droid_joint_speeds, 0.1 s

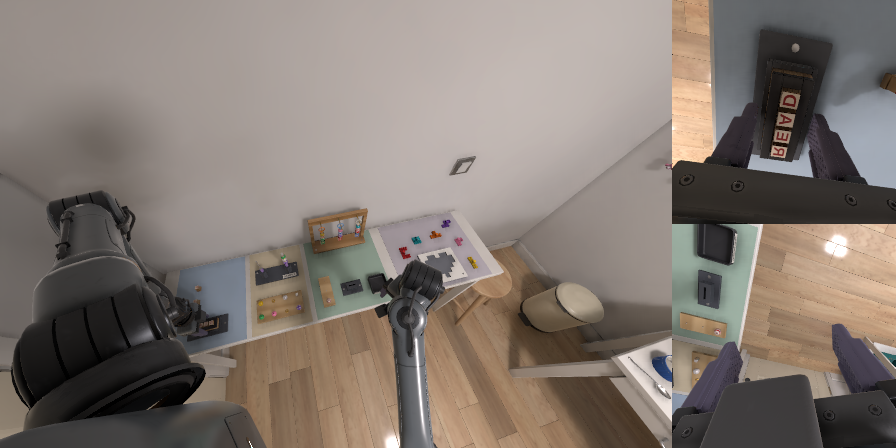R joints 27 -11 -45 85 27 -115 19, 458 68 300, 0 0 -100, 0 -100 0, 94. L joints -19 81 -86 95 16 -14 58, -57 519 47, 0 0 -100, 46 89 0, 52. Torso joints 743. Base. Camera 207 54 964, 38 43 -82, 75 -66 0

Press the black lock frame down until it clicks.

[0.00, -0.01, 0.00, -0.02, 0.00, 0.01, 0.00, 0.00, -0.07, 0.29, -0.02, 0.34, 0.10, -0.05, -0.01, 0.45, 0.001, 0.000, 0.000, 0.00]
